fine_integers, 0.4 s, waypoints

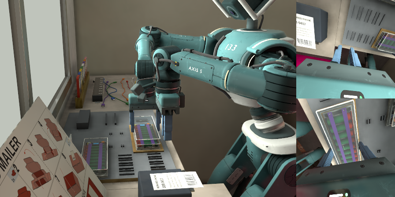R 403 36 55, 0 0 -100, 100 0 0, 77. L 370 292 133, 0 0 -100, 0 -100 0, 24. Base. Camera 517 1170 485, -10 -96 -27, -99 11 0
40322,3566,5539,22237,22177,38,7728,36992,29155,13262,-31382,-8,-4,2414,0,0,0

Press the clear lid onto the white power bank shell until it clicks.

40350,3575,3706,22235,22178,52,6791,36996,29159,13258,-31383,-8,-2,2414,2,-1,0
